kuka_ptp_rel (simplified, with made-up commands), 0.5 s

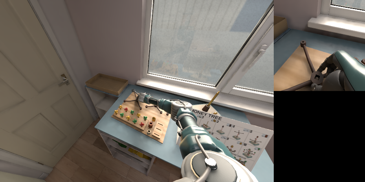R joints 52 44 -72 56 26 -37 110, 707 -387 934, 42 25 -87, 53 -85 1, 16, tips 15 25 124, 15 68 126, 7 44 71, -10 40 63, -21 39 57. Torso joints 882. Base. Head -30 40. Camera 129 -49 1613, 66 -38 -65, -50 -87 0

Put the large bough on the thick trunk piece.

PTP_REL {A1 1.66, A2 4.46, A3 0.72, A4 7.57, A5 2.03, A6 -5.13, A7 -0.72}
GRIP(0.5)
SET_thumb({thumb_x 0.1, thumb_y 0.9, thumb_z -0.1})
SET_index({index_x 0.6, index_y -1.1, index_z -0.2})
SET_middle({middle_x 0.1, middle_y 0.1, middle_z -4.1})
SET_ring({ring_x 0.2, ring_y -0.2, ring_z -4.2})
SET_little({little_x 0.0, little_y 0.1, little_z -3.8})
